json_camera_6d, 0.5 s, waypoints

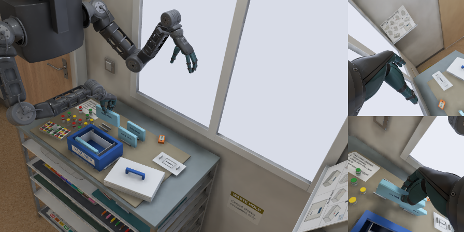R -360 -34 1769, -11 79 61, 59 -44 68, 13, tips 14 31 124, 24 58 126, 7 60 125, -10 42 56. L 36 -240 1554, -11 79 60, -77 -45 45, 96, tips 15 12 123, 21 -106 124, 4 -106 125, -13 -107 122. Base. Camera 1270, 11 -79 -60
{"right": {"position": [-0.360, -0.034, 1.769], "rotation": [-0.800, -0.432, 0.417, 0.591, -0.440, 0.676], "gripper": 0.013, "thumb": [0.014, 0.031, 0.124], "index": [0.024, 0.058, 0.126], "middle": [0.007, 0.060, 0.125], "ring": [-0.010, 0.042, 0.056]}, "left": {"position": [0.036, -0.240, 1.554], "rotation": [-0.630, 0.416, -0.656, -0.769, -0.450, 0.454], "gripper": 0.096, "thumb": [0.015, 0.012, 0.123], "index": [0.021, -0.106, 0.124], "middle": [0.004, -0.106, 0.125], "ring": [-0.013, -0.107, 0.122]}, "base": [0.000, 0.000, 0.000]}

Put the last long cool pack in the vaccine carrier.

{"right": {"position": [-0.372, 0.032, 1.691], "rotation": [-0.804, -0.428, 0.411, 0.584, -0.445, 0.679], "gripper": 0.000, "thumb": [0.017, 0.051, 0.117], "index": [0.022, 0.047, 0.122], "middle": [0.006, 0.051, 0.121], "ring": [-0.010, 0.042, 0.056]}, "left": {"position": [0.036, -0.240, 1.554], "rotation": [-0.630, 0.416, -0.656, -0.769, -0.450, 0.454], "gripper": 0.096, "thumb": [0.015, 0.012, 0.123], "index": [0.021, -0.106, 0.124], "middle": [0.004, -0.106, 0.125], "ring": [-0.013, -0.107, 0.122]}, "base": [0.000, 0.000, 0.000]}
